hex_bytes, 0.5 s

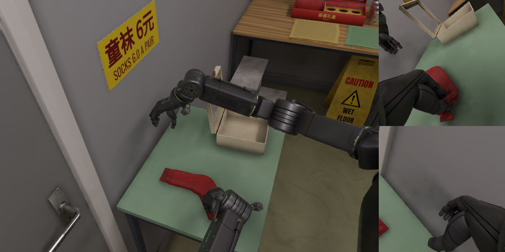R -103 673 728, -3 100 0, -98 -3 21, 46, tips 13 10 105, 18 69 105, 3 68 105, -11 69 102, -23 71 92. L 68 791 472, -1 100 3, 30 4 -95, 0, tips 12 -28 106, 18 -42 105, 3 -41 106, -11 -38 102, -24 -40 92. Base. Camera 819, -2 68 73, 100 3 0

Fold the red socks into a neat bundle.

7FC7FD7FF8008008006D580080080080080080080080080080080080080080080080A7B87917C97FC801FFF80E7697CF7F58617E48098447F3800800800800800800800800800
